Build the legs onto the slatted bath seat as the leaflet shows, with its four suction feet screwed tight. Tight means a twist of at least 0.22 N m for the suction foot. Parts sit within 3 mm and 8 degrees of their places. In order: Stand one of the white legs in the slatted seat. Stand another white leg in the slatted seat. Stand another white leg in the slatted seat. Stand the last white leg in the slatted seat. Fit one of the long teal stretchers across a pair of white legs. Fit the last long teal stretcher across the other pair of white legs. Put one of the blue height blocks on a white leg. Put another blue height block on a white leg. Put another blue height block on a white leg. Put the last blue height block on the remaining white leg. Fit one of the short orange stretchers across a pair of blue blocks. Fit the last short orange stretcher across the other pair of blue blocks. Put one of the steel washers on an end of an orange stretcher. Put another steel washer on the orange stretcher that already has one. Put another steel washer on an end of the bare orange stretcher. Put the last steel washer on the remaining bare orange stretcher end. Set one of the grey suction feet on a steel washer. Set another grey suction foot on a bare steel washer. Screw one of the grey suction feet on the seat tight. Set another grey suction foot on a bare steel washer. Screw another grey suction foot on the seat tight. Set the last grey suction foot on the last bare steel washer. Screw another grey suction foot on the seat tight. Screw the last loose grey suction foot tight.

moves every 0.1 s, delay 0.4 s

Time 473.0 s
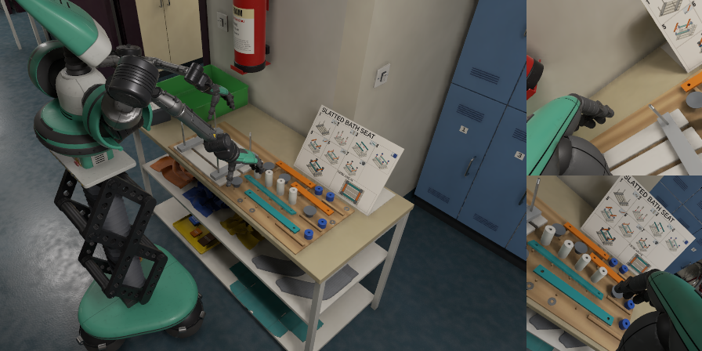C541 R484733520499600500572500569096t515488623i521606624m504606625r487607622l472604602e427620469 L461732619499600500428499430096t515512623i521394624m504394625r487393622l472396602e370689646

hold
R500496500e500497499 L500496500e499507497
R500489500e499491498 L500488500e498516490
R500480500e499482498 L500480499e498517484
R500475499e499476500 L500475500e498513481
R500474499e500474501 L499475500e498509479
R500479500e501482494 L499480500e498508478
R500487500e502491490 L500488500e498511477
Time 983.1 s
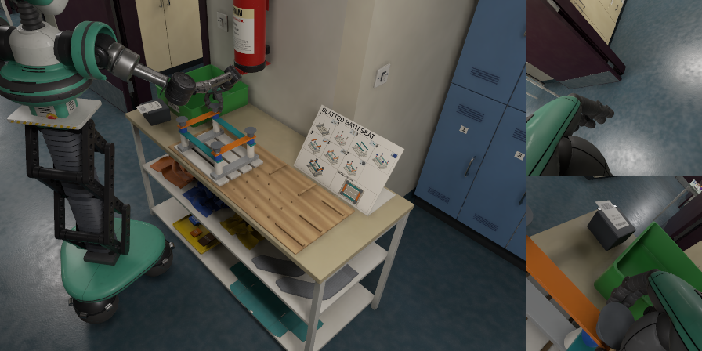C541 R447763678500600501413500550047t515516624i524578625m506578625r490540566l479539560e426696599 L225724700499600499486499401096t515512623i521394624m504394625r487393622l472396602e186630614

R500500499499499500500
hold
hold
Rt500501500i500499500m500499500
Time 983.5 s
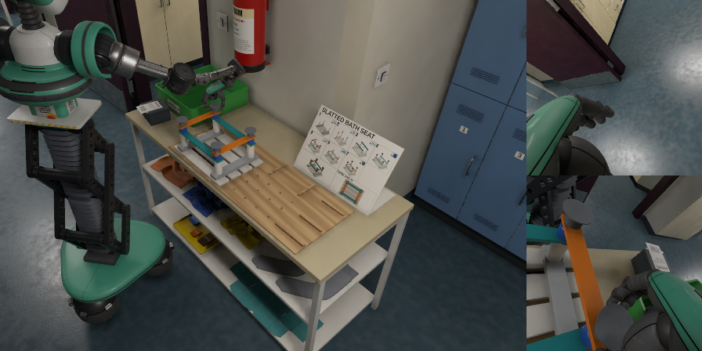C541 R447763678500600501400500504047t515516624i524578625m506578625r490540566l479539560e424696617 L225724700499600499486499401096t515512623i521394624m504394625r487393622l472396602e186630614

Rt500507500i500494500m500493500
R500499500t500512500i500488500m500488500
Rt500512500i500489500m500489500
Rt500502500i499502500m500502500l500500499
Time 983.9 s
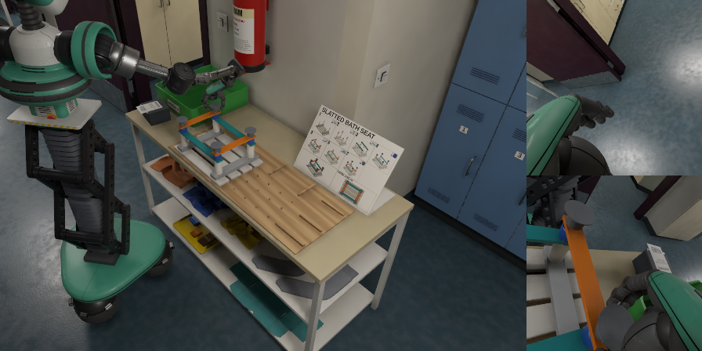C541 R447763678500600500400500504047t515516624i524578625m506578625r490540566l479539560e423696618 L225724700499600499486499401096t515512623i521394624m504394625r487393622l472396602e186630614

Rt501508498i499501499m500503499r500501498l500501498
Rt502516495i498496498m500499497r500500497l501500497
Rt502518495m500495497r500500497l501501497
R498499500500501500500t502519495i499491498m500492498r500500497
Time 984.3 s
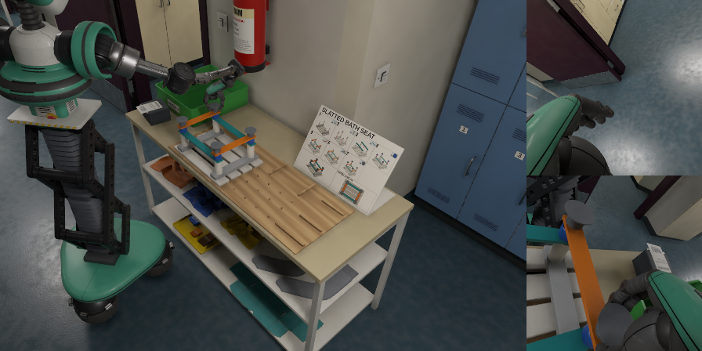C541 R448763678500600500400500504033t515521625i524570626m506568625r490540566l479539560e423696618 L225724700499600499486499401096t515512623i521394624m504394625r487393622l472396602e186630614

R498499501500516500500t501517496r500500497l501501498
R498499501500538499500r500500497l500500498
R499498500501552499500r500500497l500500498
R499498500501556499500t501515497i499495499m499496499l500500498
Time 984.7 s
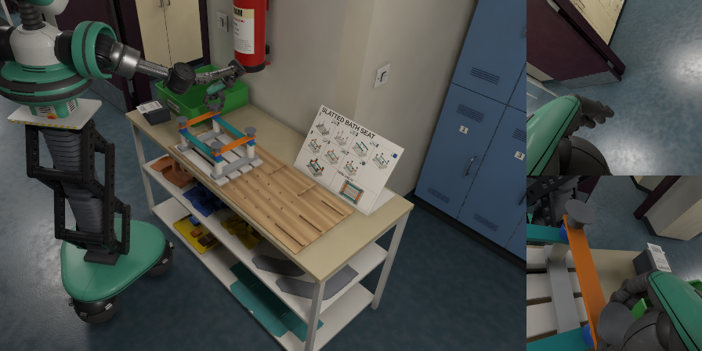C541 R448763677500600500400500504028t515525623i523569624m506568623r490540562l479540556e423696618 L225724700499600499486499401096t515512623i521394624m504394625r487393622l472396602e186630614

R500499501501557500500t502517496i499494499m499495499r500501497l500501498
R500499502500558500500l500501498
R500499501500555499500i499493499
R500499502500550499500t501516496m500494498r500501499l500501499e495493467
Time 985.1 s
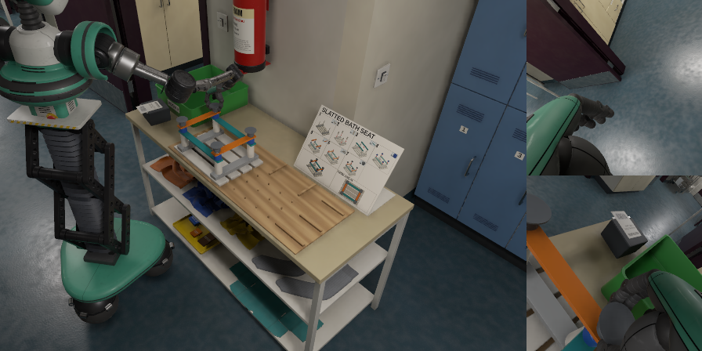C541 R448763677500600500416500554028t515525623i523568624m507567624r490540559l479540554e425697604 L225724700499600499486499401096t515512623i521394624m504394625r487393622l472396602e186630614

R499500502500547500500e484515475
R500500502500547500500e476530483
R501500501500547500500t500517496r500501499
R501499501500550500500
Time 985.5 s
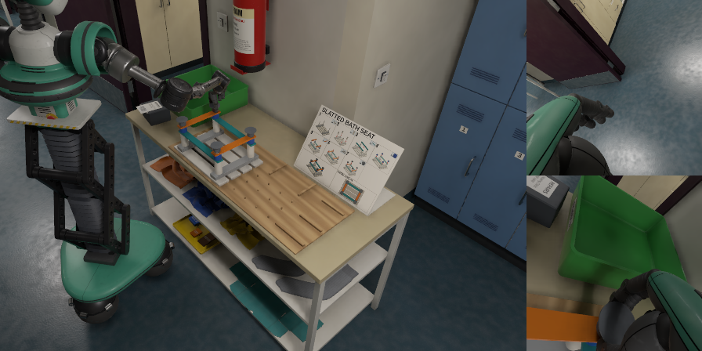C541 R447763677500600499478501598028t516525623i523569624m506567624r490541557l478541552e426693582 L225724700499600499486499401096t515512623i521394624m504394625r487393622l472396602e186630614

R502500501499555500500
R502499501499558499500
R502499500499559499500
R502499500499559500500
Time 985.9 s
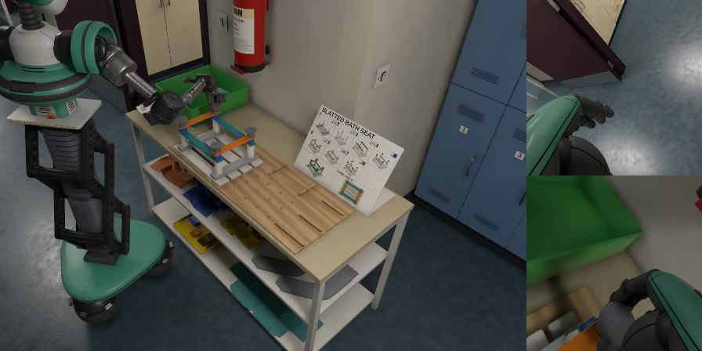C541 R447763678499600501550500587028t515525623i524569625m506567624r490542556l478542551e415705574 L225724700499600499486499401096t515512623i521394624m504394625r487393622l472396602e186630614

R502499499499559500500t500515496
R501498499498544500500t500508498i500496499m500497499
R500498498498522500500t500501500i500501500m500501500
Rt500499500
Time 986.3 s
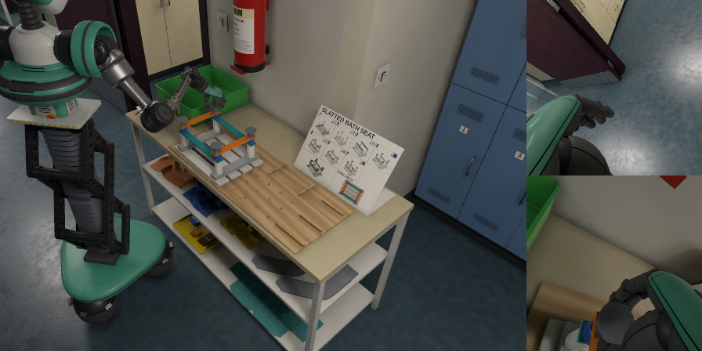C541 R447763678500600502595499533028t515525624i524569625m506567624r490543556l478542551e405718583 L225724700499600499486499401096t515512623i521394624m504394625r487393622l472396602e186630614

Rt500499500i499502500m500502500
Rt499499500i500502500m500503500
Rt499499500i500503500m500504500
R500500500t498495500i500506501m500507501r500498503l500500502
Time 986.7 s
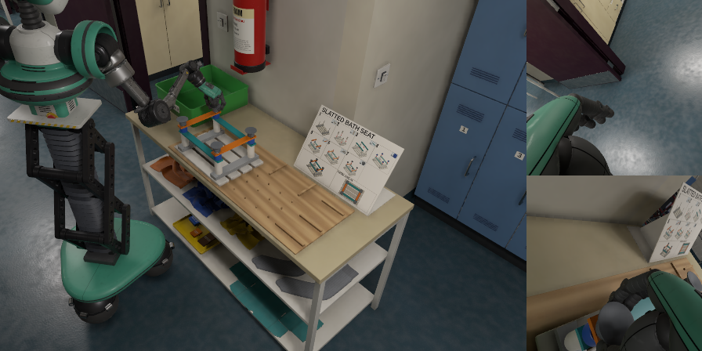C541 R448763678501600501598499482032t516523624i524571625m506568624r490543556l478542551e398724600 L225724700499600499486499401096t515512623i521394624m504394625r487393622l472396602e186630614

Rt498495500i500506501m500506501r500498506l501498505
Rt499495500i500503500m500505501r500498506l500499503
Rt500498500r500500503l501498505
R500501500500486501500r500500502l500499504
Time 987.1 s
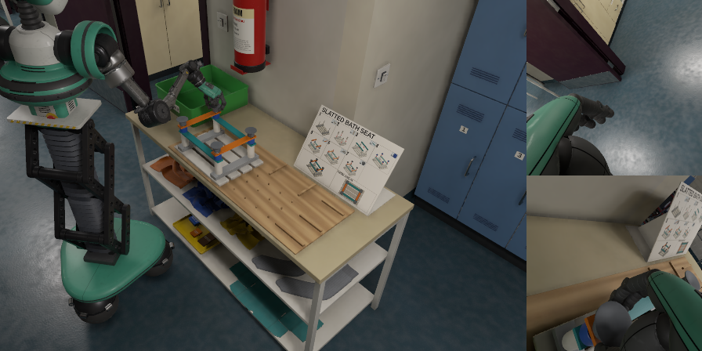C541 R448762677501600501598499482037t516520624i524574625m506571624r490542556l478542551e398724600 L225724700499600499486499401096t515512623i521394624m504394625r487393622l472396602e186630614

R500501500500464501500r500500502l501499503e516489463
R500500500500448500500l500500502
R500499499501442500500r500500502
R499499500501441501500r500500502
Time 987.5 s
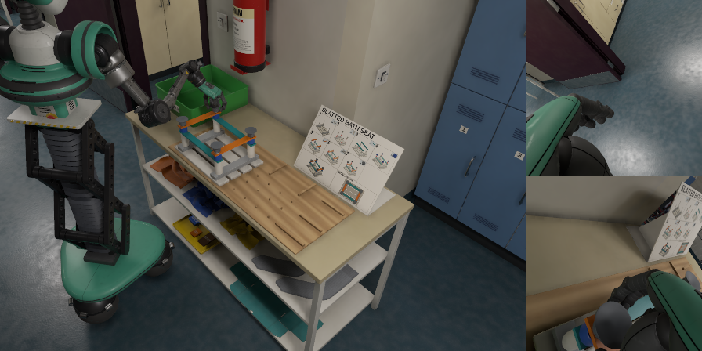C541 R448763678500600501599500484047t515515624i524578625m506577625r490540562l479540557e398724600 L225724700499600499486499401096t515512623i521394624m504394625r487393622l472396602e186630614

R499499500501441501500
R499500501501444501500e535454479
R500500501501449501500
R500499500501452501500
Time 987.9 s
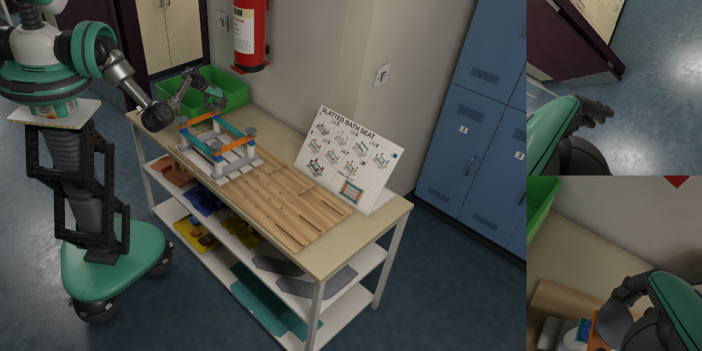C541 R448763678500600500585500552047t515515624i524578625m506577625r490540565l478539559e405718584 L225724700499600499486499401096t515512623i521394624m504394625r487393622l472396602e186630614

R501499500501454501500
R501499500501455501500
R501498501502453501500
R500498501502447501500
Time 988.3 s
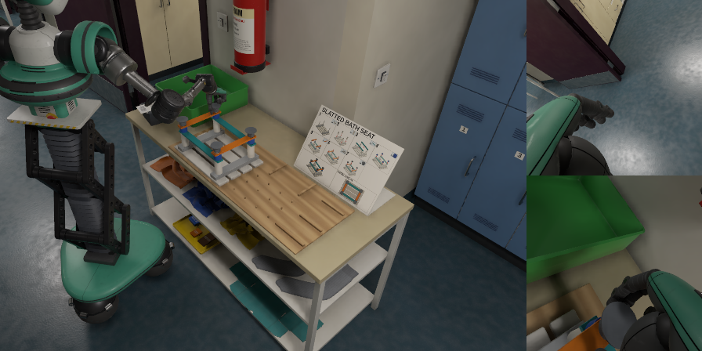C541 R446763678500600498518502598047t515515624i524578625m506577625r490540566l478539560e421697575 L225724700499600499486499401096t515512623i521394624m504394625r487393622l472396602e186630614

R500498501501444501500
R501498501500443501500
R501499500500443501500
R500499500500443500500
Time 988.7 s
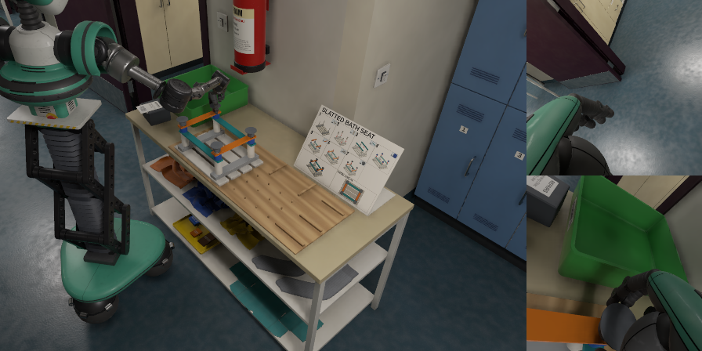C541 R447763677500600500452501588047t515515624i524578625m506577625r490540566l478539560e425695586 L225724700499600499486499401096t515512623i521394624m504394625r487393622l472396602e186630614

R499498500500452500500
R499498500499473500500
hold
hold
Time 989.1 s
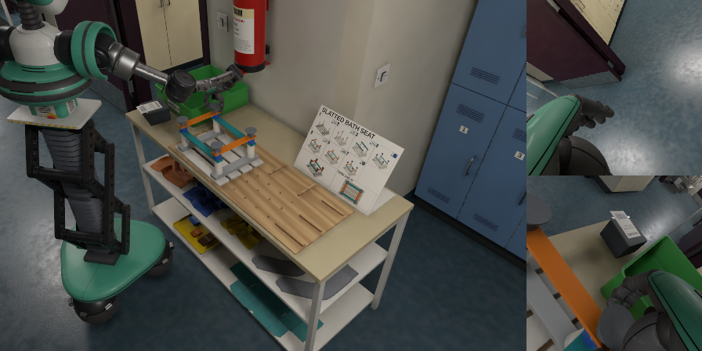C541 R448763678500600501407500537047t515515624i524578625m506577625r490540566l478539560e426696603 L225724700499600499486499401096t515512623i521394624m504394625r487393622l472396602e186630614

hold
R502499501500500500500
R502499501t500503500i500498500m500497500
Rt500508500i500492500m500492500
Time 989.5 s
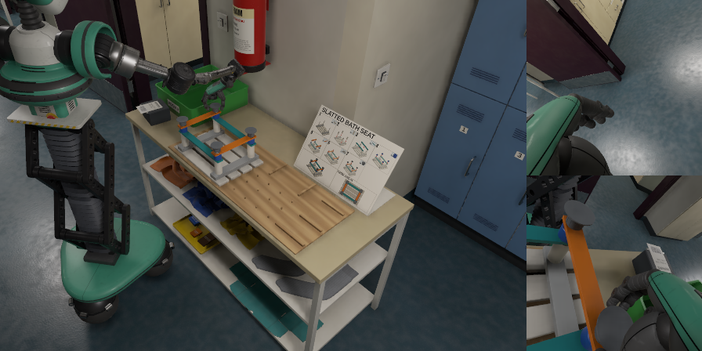C541 R447763678500600500400500504047t515515624i524578625m506577625r490540566l478539560e423696617 L225724700499600499486499401096t515512623i521394624m504394625r487393622l472396602e186630614

R500500500t500512500i500489500m500488500
Rt500505500i500495500m500496500
Ri500502500m500502499l500500499
Rt501510497i499500499m500501498r500500497l501500497
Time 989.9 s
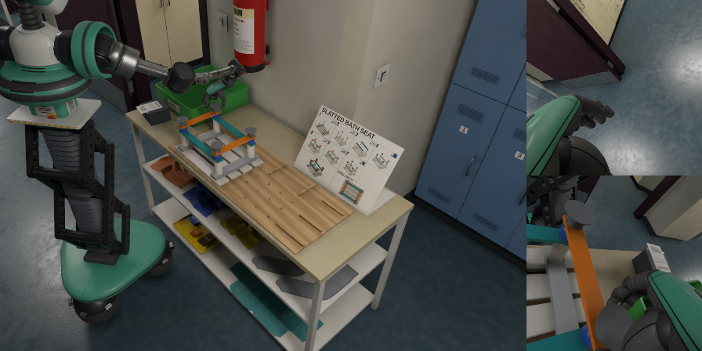C541 R448763678500600500400500504045t515517624i524576625m506576625r490540566l478539560e423695618 L225724700499600499486499401096t515512623i521394624m504394625r487393622l472396602e186630614

Rt502518496i499495499m500496498
Rt502517496r500500497
R498499500500503500500t502518496i499492499m500493499r500500497l501500498
R498500500500522500500i499491499m500493499l500500498
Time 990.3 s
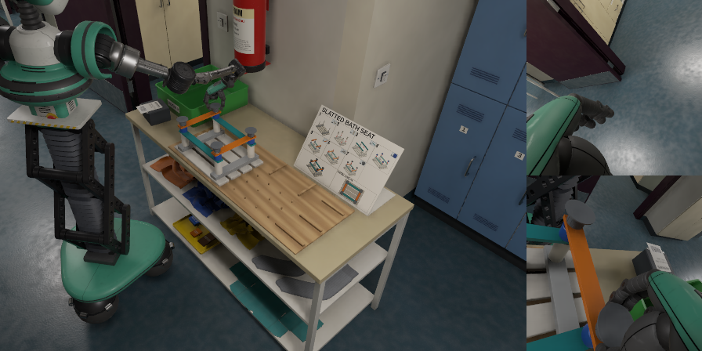C541 R448763678500600500400500504034t515521624i524571625m506570624r490540565l479539558e423695618 L225724700499600499486499401096t515512623i521394624m504394625r487393622l472396602e186630614

R498500500500544499500t502518496r500500497l500500498
R499499500500555499500r500500497l500500498
R499499500501557500500i499493498l500501498
R500499501501557500500r499501498l500501498
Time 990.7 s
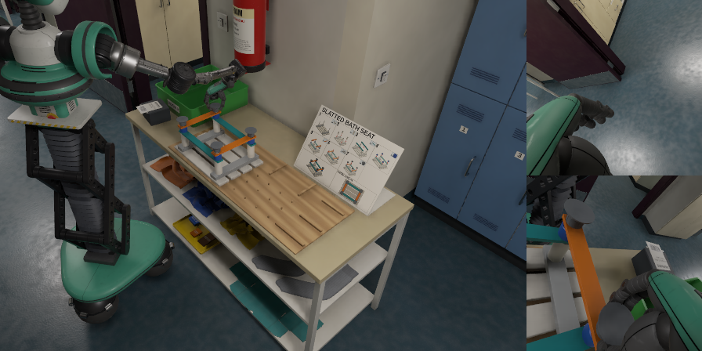C541 R448763678500600500401500515028t515524624i523569625m506567624r491540561l479539555e424696615 L225724700499600499486499401096t515512623i521394624m504394625r487393622l472396602e186630614

R500500501500558500500
R500500501500555499500
R499500501500550499500t501517496r500501499l500501499e493497468
R499500501500546500500e482520477
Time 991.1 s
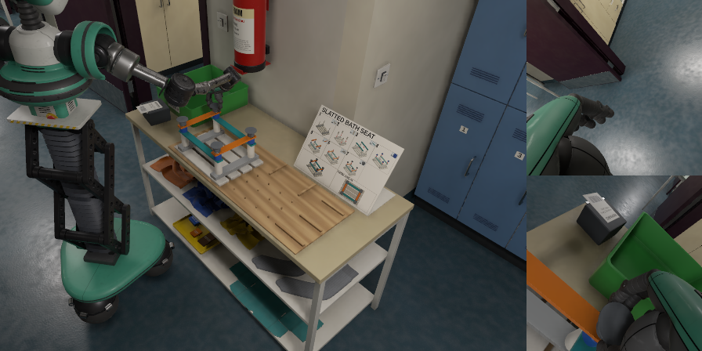C541 R448763677500600500440500580028t515525624i524569625m506567624r490540558l479540553e426695590 L225724699499600499486499401096t515512623i521394624m504394625r487393622l472396602e186630614

R500500501500546500500e475533485
R500500501500547500500t501517496r500501499l500501499
R501500501500551499500
R502500501500556500500
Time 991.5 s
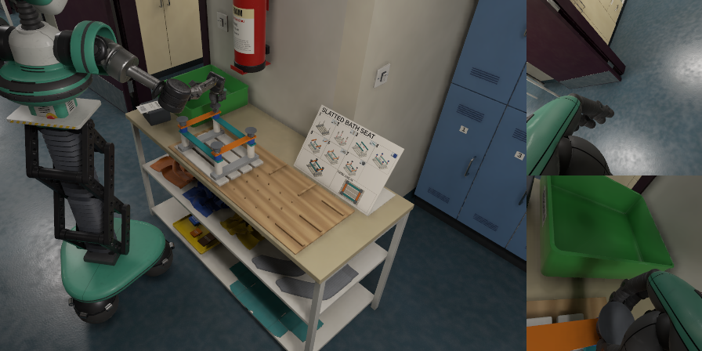C541 R447763678500600500500500600028t515525624i524569625m506567624r490541557l478541552e425692578 L225724700499600499486499401096t515512623i521394624m504394625r487393622l472396602e186630614

R502500501499559500500
R502500500499559500500
R503500500499559500500
R502499499499556500500t500514497i499494499m500495498r500501500
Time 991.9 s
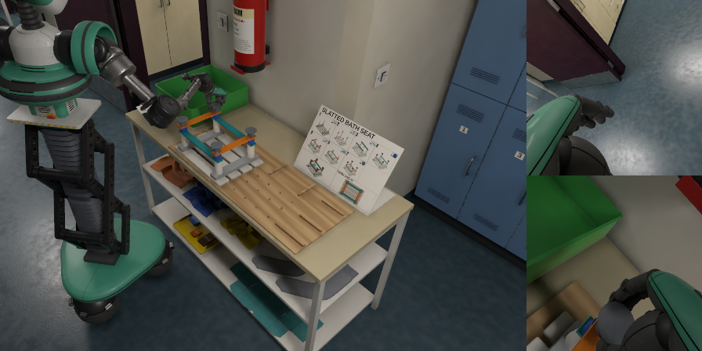C541 R447763678500600501563499578028t515525624i524569625m506567624r490542556l478542551e414706575 L225724700499600499486499401096t515512623i521394624m504394625r487393622l472396602e186630614

R502499499498538500500t500506499i500498500m500498500
R501499499498517500500t499500500i500501500m500501500r500499500
Rt500499500i500501500m500502500r500499500
Ri500502500m500503500
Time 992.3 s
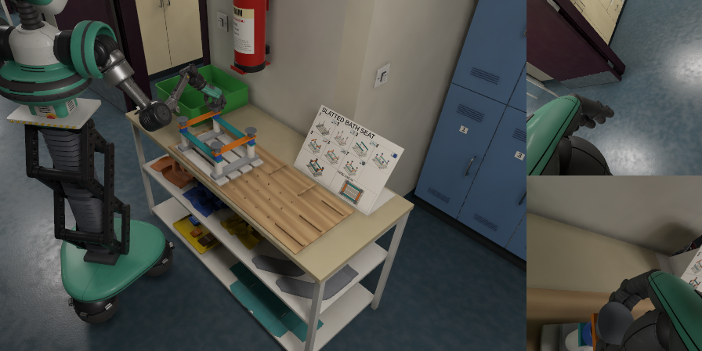C541 R448763678500600503600500507028t516524624i524569624m506566624r490542556l478542551e402721589 L225724700499600499486499401096t515512623i521394624m504394625r487393622l472396602e186630614

Rt500500499i500503500m500503500
Rt499497500i500506500m500506500r500500501l500500501
Rt499495500i499506501m500507501r500500503l500498504
Rt498495501m500506501r500499504l501497504
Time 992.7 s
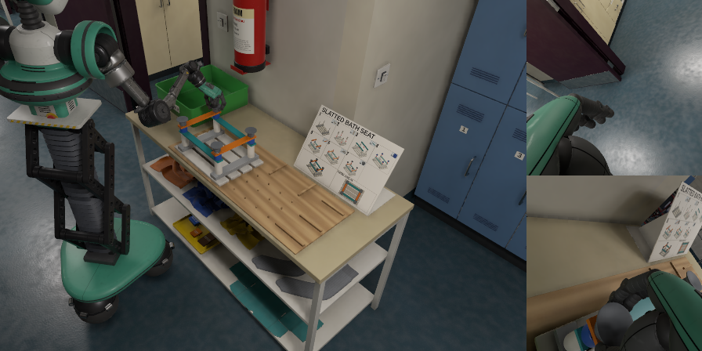C541 R448763678501600501598499482033t516521624i524570625m507568624r490542556l478542551e398724600 L225724700499600499486499401096t515512623i521394624m504394625r487393622l472396602e186630614

Rt499497500r500499507l500499503
R500500500500497501500t499500500m500502500l500500502
R500500500500481501500t500501500r500499504l500500502e510494479
R500500500500461500500r500500502
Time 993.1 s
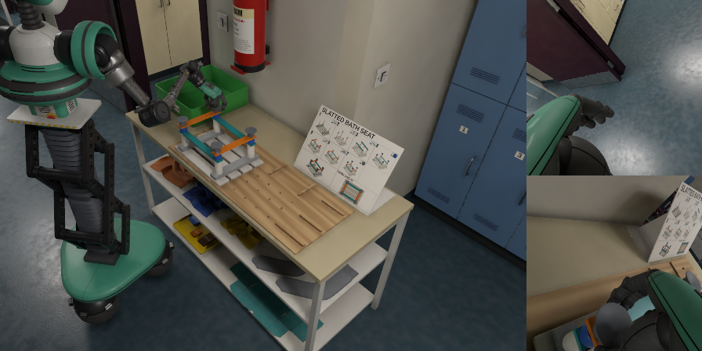C541 R448763678501600501598500482044t516517624i524577625m507575625r490542558l478541553e398724600 L225724700499600499486499401096t515512623i521394624m504394625r487393622l472396602e186630614

R500500499500448500500r500500502l500500502
R500500499500444500500
R500500500501444501500l501500502e528466460
R499500500501445501500l501499502
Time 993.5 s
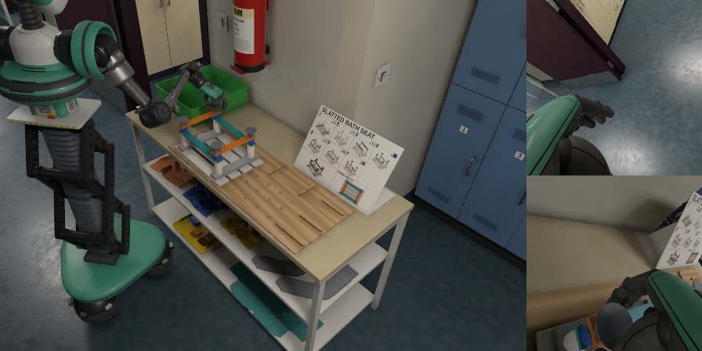C541 R448763678500600500600500508047t515516624i523578626m507578625r490540565l478540557e402722592 L225724700499600499486499401096t515512623i521394624m504394625r487393622l472396602e186630614

R499499500501447501500
R499499500501448501500
R500499500501451501500
R502499500501454501500e519477513
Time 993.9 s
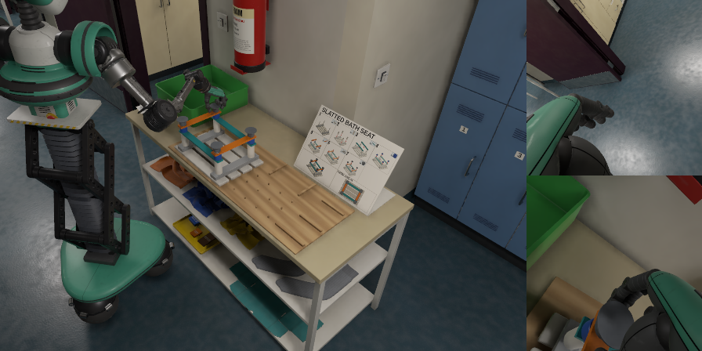C541 R448763678500600499565501576047t515516625i523578626m507578625r490540566l479540559e412709577 L225724700499600499486499401096t515512623i521394624m504394625r487393622l472396602e186630614

R502499500501455501500
R500499501501452501500
R500498501501449501500
R500498501501447501500
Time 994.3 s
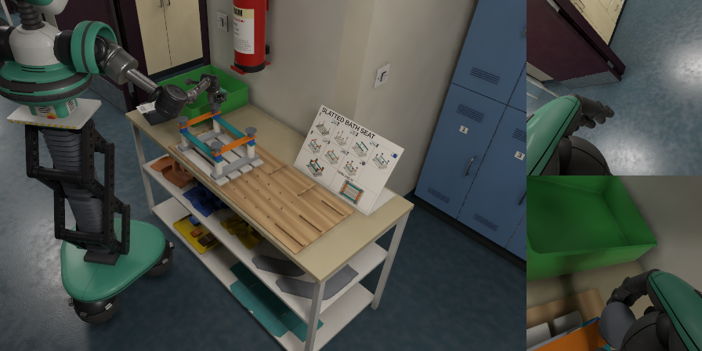C541 R447764678500600498502502600047t515516625i523578626m507578625r490540566l479539559e423694577 L225724700499600499486499401096t515512623i521394624m504394625r487393622l472396602e186630614

R501499500501445501500
R500499500501445501500
R500499500500445501500
R499498500499444500500
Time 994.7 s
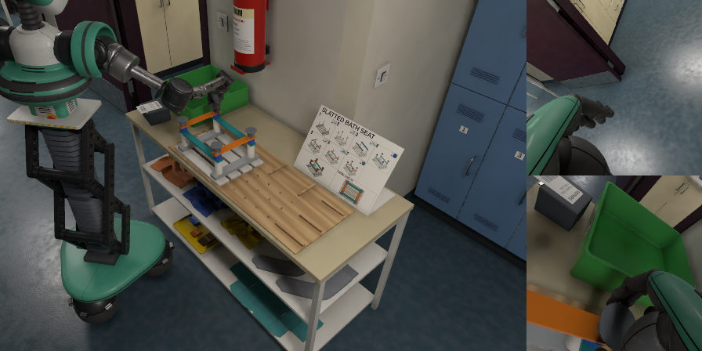C541 R448763678500600499437501578047t515516625i523578626m507578625r490540566l479539559e426696591 L225724700499600499486499401096t515512623i521394624m504394625r487393622l472396602e186630614

R499497501499449500500
R500497501499468500500
hold
hold
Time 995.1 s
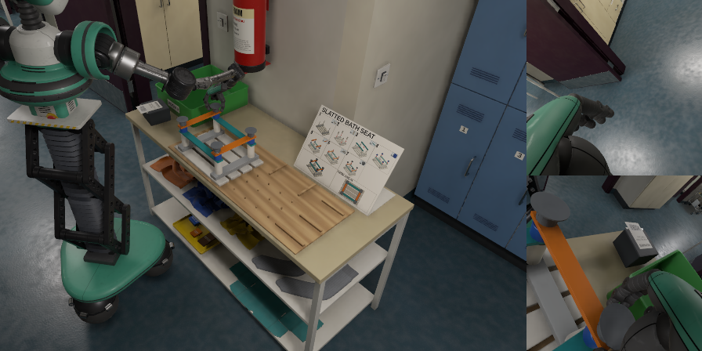C541 R448764677500600501401500512047t515516625i523578626m507578625r490540566l479539559e424696615 L225724700499600499486499401096t515512623i521394624m504394625r487393622l472396602e186630614

R500500499
hold
hold
hold
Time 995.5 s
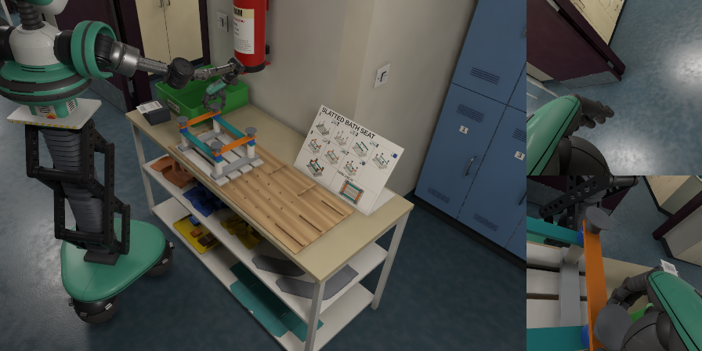C541 R448763678500600500401500484047t515516625i523578626m507578625r490540566l479539559e422694625 L225724700499600499486499401096t515512623i521394624m504394625r487393622l472396602e186630614

Rt500504500i500496500m500497500
R501500500t500509500i500490500m500491500
Rt500512500i500488500m500488500
Rt500502500i500500499m500501500
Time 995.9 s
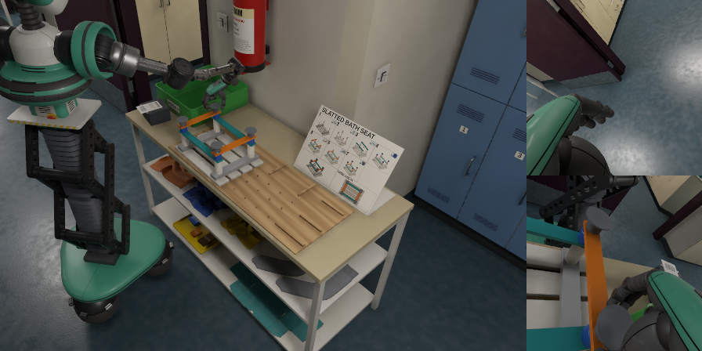C541 R448763678500600500401500484047t515516625i523578626m507578625r490540566l479539559e422694625 L225724700499600499486499401096t515512623i521394624m504394625r487393622l472396602e186630614

Rt501507498i500500499m500502499r500500498l500500499
Rt502515496i499496498m499499498r500500497l501500497
R499499500500505500500t502518495i499493498m499494497
R498500500500525500500t501519495i499491498m500492498r500500497l501501497
